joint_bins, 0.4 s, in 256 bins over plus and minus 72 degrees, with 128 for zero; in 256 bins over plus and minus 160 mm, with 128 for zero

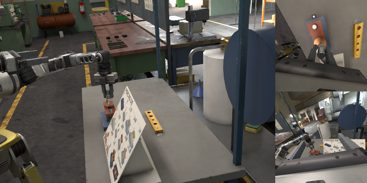R joints 72 11 -33 125 -122 69 30, 362 87 476, 38 92 -7, 92 -38 -4, 110. L joints 118 100 -108 109 -92 100 114, 306 496 155, 0 1 -100, 97 25 0, 28. Torso joints 430. Base. Camera 1217 -551 703, -53 76 -37, 84 54 -9

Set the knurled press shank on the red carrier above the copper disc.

128 128 128 128 128 128 128 255 133 131 120 130 126 126 128 41 128 128 128 128
